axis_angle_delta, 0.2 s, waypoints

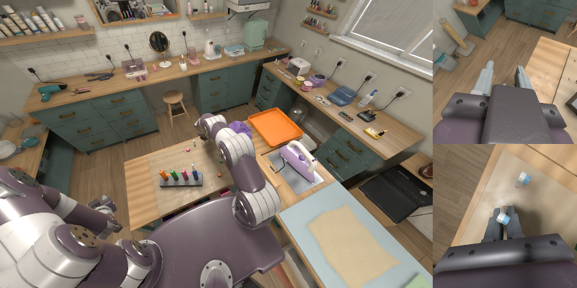R 612 -246 50, 22 -25 -94, -77 -63 -1, 13. L 366 365 216, 71 42 -57, 36 -91 -22, 44. Base. Camera 11 -30 869, 53 -25 -81, -42 -91 0

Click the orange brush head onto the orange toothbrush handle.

right position: -0.5 0.9 2.0; rotation: 0.22 0.01 -0.98 5.1; gripper: 0.0
left position: -0.1 0.0 0.0; rotation: -0.95 -0.30 -0.10 0.1
base: 0.0 0.0 0.0
